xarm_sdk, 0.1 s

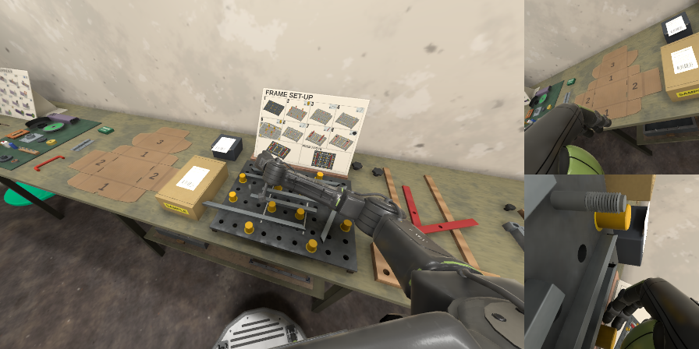R 647 -153 884, 54 -58 -61, 73 68 0, 29, tips 15 24 124, 23 68 125, 6 68 125, -10 42 56, -22 42 51. L 303 432 1179, 0 0 -100, -100 0 0, 96, tips 15 12 123, 21 -106 124, 4 -106 125, -13 -107 122, -28 -104 102. Base. Head -10 45. Camera 102 -12 1391, 70 -13 -71, -18 -98 0
right.set_servo_cartesian([646.9, -152.8, 883.6, 179.8, 52.4, 133.0])
right.set_gripper_position(260)
right.move_thumb(15.3, 23.5, 124.3)
right.move_index(23.0, 68.1, 125.1)
right.move_middle(6.2, 67.7, 125.5)
right.move_ring(-9.9, 42.1, 56.4)
right.move_little(-21.9, 42.0, 51.3)
left.set_servo_cartesian([302.7, 431.6, 1178.6, 180.0, 0.0, -90.0])
left.set_gripper_position(850)
left.move_thumb(15.1, 12.0, 123.1)
left.move_index(21.1, -105.7, 124.2)
left.move_middle(4.0, -106.2, 125.3)
left.move_ring(-12.5, -106.9, 121.5)
left.move_little(-28.1, -104.4, 102.2)
base.move(0.0, 0.0, 0.0)
head.move(-10.1, 44.9)

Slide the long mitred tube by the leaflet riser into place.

right.set_servo_cartesian([646.6, -152.7, 887.5, 179.8, 52.4, 133.0])
right.set_gripper_position(271)
right.move_thumb(15.5, 23.0, 124.3)
right.move_index(24.0, 69.1, 125.1)
right.move_middle(6.1, 70.1, 125.3)
right.move_ring(-9.9, 40.5, 62.0)
right.move_little(-21.9, 40.0, 54.3)
left.set_servo_cartesian([302.6, 431.5, 1178.7, 180.1, 0.0, -90.0])
head.move(-10.0, 44.9)
